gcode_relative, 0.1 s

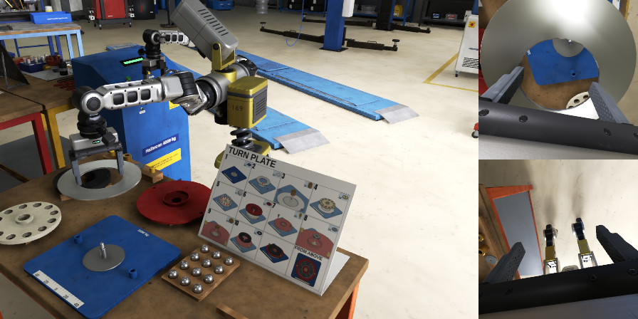R 403 -20 257, 0 0 -100, 0 -100 0, 110. L 18 736 258, 0 0 -100, 54 84 0, 100. Base. Camera -739 1431 793, 39 -80 -45, -89 -45 1

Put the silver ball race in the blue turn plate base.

T2 G91 G1 X-1.5 Y-0.4 Z0.1 A0.0 B0.0 C0.0 S110.0
M100 (base) 0.0 0.0 -0.1
